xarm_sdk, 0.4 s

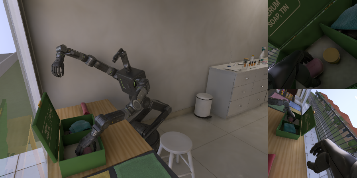R 695 -132 1074, 0 0 -100, 68 74 0, 28, tips 15 26 124, 21 68 126, 4 68 125, -13 69 122, -28 71 109. L 747 460 726, 0 0 -100, -97 26 0, 70, tips 15 -4 124, 21 -89 125, 4 -90 125, -12 -90 122, -27 -90 109. Base. Camera 978 1249 1419, -56 -75 -35, -80 60 -1
right.set_servo_cartesian([694.5, -132.2, 1073.7, -179.9, -0.2, 137.4])
right.set_gripper_position(245)
right.move_thumb(14.8, 25.6, 124.1)
right.move_index(20.9, 68.1, 125.6)
right.move_middle(4.2, 68.4, 125.5)
right.move_ring(-12.6, 68.6, 121.6)
right.move_little(-27.9, 70.6, 109.0)
left.set_servo_cartesian([746.9, 459.6, 726.1, 179.9, 0.1, -104.8])
left.set_gripper_position(623)
left.move_thumb(15.2, -4.2, 124.4)
left.move_index(20.5, -89.4, 125.5)
left.move_middle(3.9, -89.6, 125.0)
left.move_ring(-12.4, -89.9, 121.5)
left.move_little(-27.0, -90.1, 108.6)
base.move(0.0, 0.0, 0.0)

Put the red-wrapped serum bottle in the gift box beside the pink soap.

right.set_servo_cartesian([694.6, -132.3, 1073.7, -179.9, -0.1, 137.4])
right.set_gripper_position(247)
right.move_thumb(14.9, 25.3, 124.2)
right.move_index(20.9, 68.0, 125.6)
right.move_ring(-12.6, 69.0, 121.6)
right.move_little(-27.8, 70.8, 109.0)
left.set_servo_cartesian([747.4, 459.3, 733.2, 179.9, 0.1, -104.8])
left.set_gripper_position(652)
left.move_thumb(15.2, -3.0, 124.3)
left.move_index(20.5, -90.2, 125.4)
left.move_middle(3.9, -91.7, 124.9)
left.move_ring(-12.3, -90.8, 121.5)
left.move_little(-27.9, -93.5, 108.2)
base.move(0.1, 0.0, 0.0)
